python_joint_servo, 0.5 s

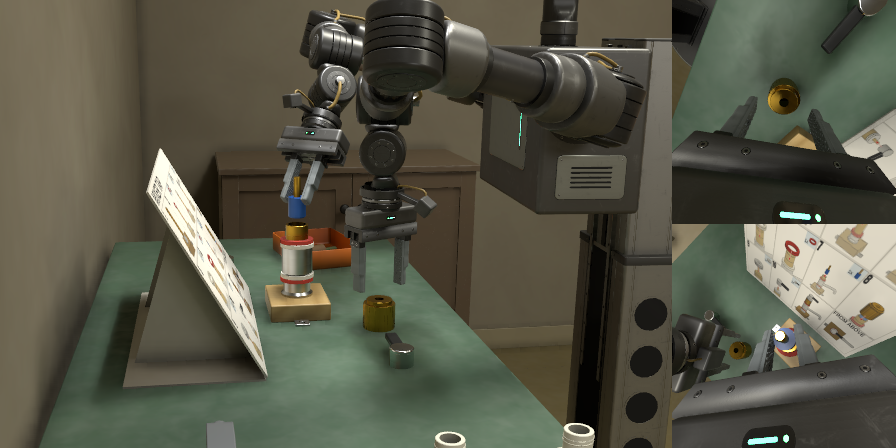R joints 105 6 -96 104 -53 -12 -50, 520 111 1021, 32 53 -79, 85 -52 0, 28. L joints 107 29 -114 134 -69 0 132, 392 202 899, 0 0 -100, 87 50 0, 72. Torso joints 695. Base. Camera 591 1472 1281, -10 -97 -22, -100 10 1
right.servo_j([1.833, 0.111, -1.678, 1.820, -0.923, -0.203, -0.874])
right.gripper.move(0.028)
left.servo_j([1.871, 0.507, -1.992, 2.334, -1.199, 0.003, 2.296])
left.gripper.move(0.072)
torso.move(0.695)
base.move(0.000, 0.000, 0.000)

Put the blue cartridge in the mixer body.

right.servo_j([1.784, 0.106, -1.705, 1.822, -0.900, -0.256, -0.900])
right.gripper.move(0.000)
left.servo_j([1.740, 0.493, -2.034, 2.280, -1.183, -0.132, 2.249])
